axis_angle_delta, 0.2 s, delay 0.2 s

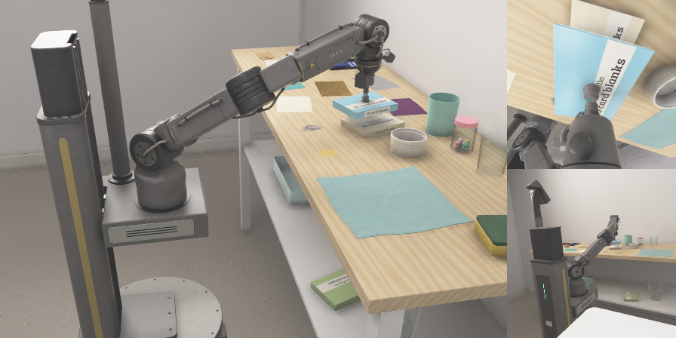R 631 -64 508, 3 4 -100, 70 -72 -1, 0. Base. Camera 92 -1394 1029, 15 88 -46, 98 -17 -1

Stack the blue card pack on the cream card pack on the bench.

position: 3.1 0.7 -0.4; rotation: -0.37 -0.03 0.93 0.9
base: 0.0 0.0 0.0
